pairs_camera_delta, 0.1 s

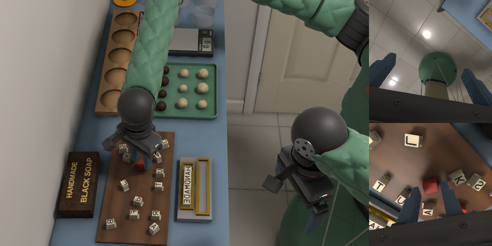R -113 98 1233, -1 66 75, -79 -47 40, 34. L 215 154 911, -1 66 76, -36 -71 61, 110. Camera 1038, 1 -66 -76

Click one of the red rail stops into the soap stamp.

R: position x=-1 y=+7 z=+6 rotation rx=+0.0 ry=+0.3 rz=+0.4 | L: position x=+0 y=+0 z=+0 rotation rx=-0.1 ry=+0.0 rz=+0.0
